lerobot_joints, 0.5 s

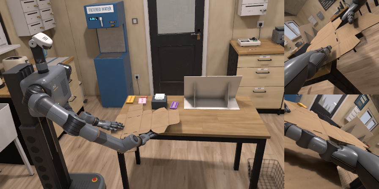R joints 64 39 -108 65 31 19 49, 638 -55 762, 12 27 -95, 48 83 30, 96, tips 124 3 33, 33 143 97, 6 153 101, -22 144 97. L joints -24 13 -50 109 -57 -64 75, 377 69 767, 23 6 -97, -93 -27 -24, 28, tips 58 -104 74, 33 -143 96, 6 -153 102, -22 -145 97. Torso joints 675. Base. Camera 806 -1220 1725, -12 89 -44, 99 9 -8
{"right_j1.pos": 64.0, "right_j2.pos": 39.0, "right_j3.pos": -108.3, "right_j4.pos": 64.9, "right_j5.pos": 31.4, "right_j6.pos": 19.5, "right_j7.pos": 49.5, "right_grip.pos": 100, "right_thumb_x.pos": 124.3, "right_thumb_y.pos": 2.9, "right_thumb_z.pos": 33.1, "right_index_x.pos": 33.3, "right_index_y.pos": 142.6, "right_index_z.pos": 96.7, "right_middle_x.pos": 5.6, "right_middle_y.pos": 152.6, "right_middle_z.pos": 101.2, "right_ring_x.pos": -21.8, "right_ring_y.pos": 144.0, "right_ring_z.pos": 97.2, "left_j1.pos": -23.9, "left_j2.pos": 12.9, "left_j3.pos": -50.3, "left_j4.pos": 109.5, "left_j5.pos": -57.5, "left_j6.pos": -63.6, "left_j7.pos": 75.3, "left_grip.pos": 29, "left_thumb_x.pos": 58.0, "left_thumb_y.pos": -103.6, "left_thumb_z.pos": 73.5, "left_index_x.pos": 33.3, "left_index_y.pos": -142.7, "left_index_z.pos": 96.3, "left_middle_x.pos": 5.6, "left_middle_y.pos": -152.7, "left_middle_z.pos": 101.5, "left_ring_x.pos": -21.9, "left_ring_y.pos": -144.5, "left_ring_z.pos": 96.6, "t1.pos": 674.7, "forward.pos": 0.0, "left.pos": 0.0, "turn_left.pos": 0.0}

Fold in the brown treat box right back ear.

{"right_j1.pos": 66.2, "right_j2.pos": 36.1, "right_j3.pos": -114.0, "right_j4.pos": 62.4, "right_j5.pos": 32.1, "right_j6.pos": 18.8, "right_j7.pos": 54.8, "right_grip.pos": 100, "right_thumb_x.pos": 124.0, "right_thumb_y.pos": 0.6, "right_thumb_z.pos": 31.7, "right_index_x.pos": 33.0, "right_index_y.pos": 143.2, "right_index_z.pos": 95.9, "right_middle_x.pos": 5.6, "right_middle_y.pos": 152.6, "right_middle_z.pos": 101.2, "right_ring_x.pos": -22.2, "right_ring_y.pos": 143.7, "right_ring_z.pos": 97.8, "left_j1.pos": -24.0, "left_j2.pos": 12.2, "left_j3.pos": -49.7, "left_j4.pos": 109.3, "left_j5.pos": -54.4, "left_j6.pos": -64.3, "left_j7.pos": 73.8, "left_grip.pos": 13, "left_thumb_x.pos": 58.0, "left_thumb_y.pos": -103.1, "left_thumb_z.pos": 73.5, "left_index_x.pos": 33.6, "left_index_y.pos": -142.7, "left_index_z.pos": 96.3, "left_middle_x.pos": 5.6, "left_middle_y.pos": -128.9, "left_middle_z.pos": 121.4, "left_ring_x.pos": -21.8, "left_ring_y.pos": -144.6, "left_ring_z.pos": 96.6, "t1.pos": 674.2, "forward.pos": 0.0, "left.pos": 0.0, "turn_left.pos": 0.0}
